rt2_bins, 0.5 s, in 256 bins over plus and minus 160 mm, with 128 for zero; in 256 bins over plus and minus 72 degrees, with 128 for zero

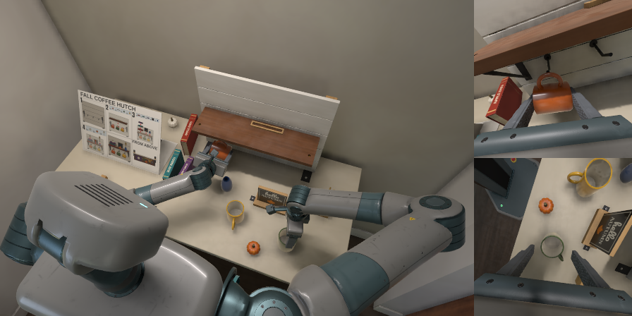R 448 -233 129, 0 0 -100, 97 23 0, 96. L 702 142 121, 86 8 -50, 0 -99 -15, 80. Base. Camera 13 -217 1200, 52 22 -83, 36 -93 -2

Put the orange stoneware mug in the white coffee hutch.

0 128 128 128 128 128 128 63 140 128 128 128 128 128 117 128 128 128
